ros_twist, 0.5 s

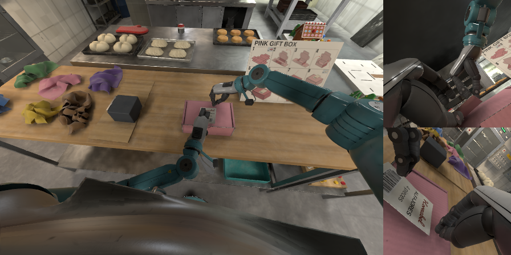R 573 -12 93, 4 17 -98, 21 96 17, 0, tips 13 48 122, 22 48 125, 3 49 125. L 459 17 114, 85 -12 -52, -53 -6 -85, 23, tips 16 -25 123, 21 -63 125, 4 -63 125. Base. Camera 124 14 541, 54 11 -83, 19 -98 0

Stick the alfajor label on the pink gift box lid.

right_twist: {linear: {x: -0.020, y: -0.002, z: -0.012}, angular: {x: 0.00, y: 0.00, z: 0.00}}
right_gripper: {position: 0.000}
right_thumb: {thumb_x: -0.001, thumb_y: -0.006, thumb_z: 0.003}
right_index: {index_x: 0.001, index_y: 0.005, index_z: 0.003}
right_middle: {middle_x: -0.001, middle_y: 0.002, middle_z: 0.000}
left_twist: {linear: {x: -0.023, y: 0.104, z: 0.029}, angular: {x: 0.00, y: 0.00, z: 0.00}}
left_gripper: {position: 0.019}
left_thumb: {thumb_x: -0.002, thumb_y: -0.008, thumb_z: 0.002}
left_index: {index_x: 0.000, index_y: 0.000, index_z: 0.000}
left_middle: {middle_x: 0.000, middle_y: 0.000, middle_z: 0.000}
cmd_vel: {linear: {x: 0.000, y: 0.000}, angular: {z: 0.000}}
